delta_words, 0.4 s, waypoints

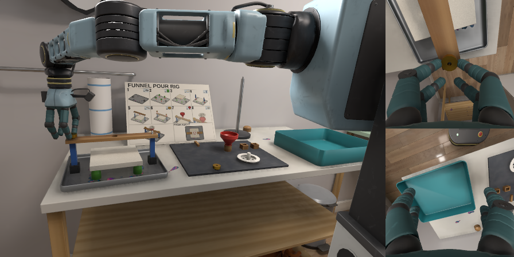R 572 49 847, 0 100 0, -100 0 -3, 112, tips 19 -66 131, 19 66 131, -19 66 131, -19 -66 131. L -372 205 630, 0 100 0, 13 0 -99, 22, tips 19 19 131, 19 -20 131, -19 -15 130, -19 16 130. Base. Camera 338, 1 26 97, 100 -6 0

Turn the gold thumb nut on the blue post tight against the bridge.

R right 0 tipaway 0 L right 4 away 13 cw 42 close 16t500492497i500513496m500509497r500490496 B500500500
